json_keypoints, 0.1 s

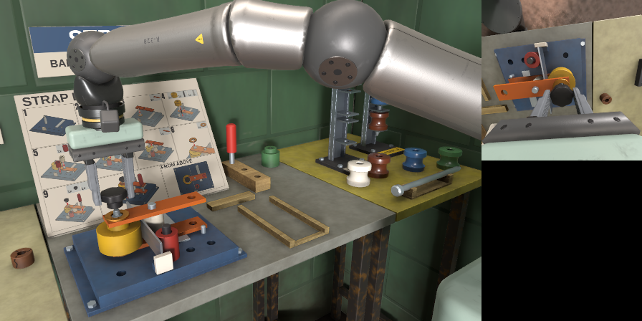R 523 511 140, 0 0 -100, 3 100 0, 44. Camera -101 646 404, 80 -50 -33, -54 -84 -2
{"arm": {"points": [522.6, 511.0, 259.6, 521.6, 479.6, 139.4, 523.7, 543.2, 139.7]}}

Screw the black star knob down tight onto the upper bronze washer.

{"arm": {"points": [522.9, 510.1, 257.5, 522.0, 481.2, 137.5, 524.0, 539.8, 137.6]}}
